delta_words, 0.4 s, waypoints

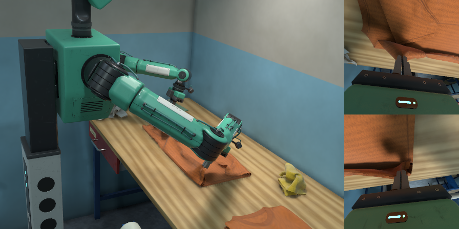R 197 819 1483, -46 85 -25, 47 -1 -88, 2. L 30 757 1929, -32 93 -17, 45 -1 -89, 3. Base. Camera 1696, 2 37 93, 100 -6 0

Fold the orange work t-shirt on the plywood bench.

R right 14 down 11 away 7 tipnear 1 tipleft 2 close 2 L right 36 down 32 away 18 tipaway 0 open 3
